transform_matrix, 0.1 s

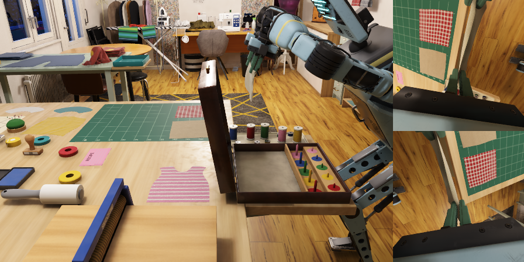R 584 -51 211, 35 -1 -94, 94 0 35, 7. L 579 82 210, 34 -1 -94, -94 0 -34, 6. Base. Camera 699 1422 523, 8 -91 -40, -100 -8 -3
right matrix: 0.003 0.938 0.346 0.584 1.000 0.003 -0.015 -0.051 -0.015 0.346 -0.938 0.211; gripper: 0.007
left matrix: -0.005 -0.941 0.338 0.579 -1.000 0.001 -0.011 0.082 0.010 -0.338 -0.941 0.210; gripper: 0.006
base: 0.000 0.000 0.000

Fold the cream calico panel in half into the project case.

right matrix: 0.002 0.938 0.346 0.584 1.000 0.003 -0.016 -0.050 -0.016 0.346 -0.938 0.211
left matrix: -0.004 -0.942 0.336 0.579 -1.000 0.001 -0.011 0.083 0.010 -0.336 -0.942 0.210
base: 0.002 0.018 0.000
